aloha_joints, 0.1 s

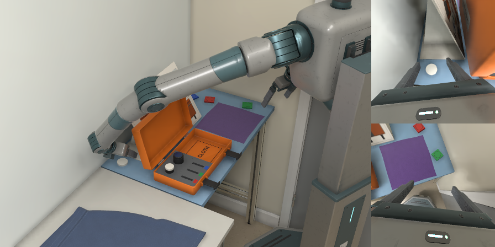R joints -11 -1 -24 135 -15 -101 16, 401 -115 144, 42 0 -91, 0 -100 0, 128. L joints 57 63 -119 49 9 51 51, 536 595 60, 41 -56 -72, -80 -60 0, 88. Torso joints 942. Base. Camera -927 1266 1337, 68 -45 -58, -56 -83 0
[0.990, 1.101, -2.079, 0.851, 0.153, 0.886, 0.894, 0.69, -0.198, -0.018, -0.416, 2.362, -0.259, -1.771, 0.277, 1.00, 0.942, 0.000, 0.000, 0.000]

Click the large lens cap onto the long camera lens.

[0.906, 1.031, -2.047, 0.724, 0.198, 0.937, 0.865, 0.69, -0.197, -0.018, -0.416, 2.361, -0.259, -1.771, 0.277, 1.00, 0.942, 0.000, 0.000, 0.000]
